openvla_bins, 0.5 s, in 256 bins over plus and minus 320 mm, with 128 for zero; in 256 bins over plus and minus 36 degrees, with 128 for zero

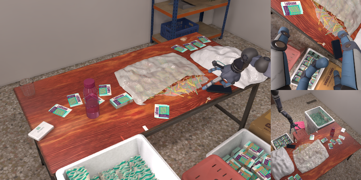R 427 -28 1383, -29 49 82, 88 -20 42, 150, tips 0 -97 142, 86 0 147, 0 98 140, 22 0 102. Base. Camera 1005, 0 -79 -61

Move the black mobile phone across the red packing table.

144 112 162 132 182 174 255 128 128 128 128 128 128 128 128 128 127 128 125 128 128 128
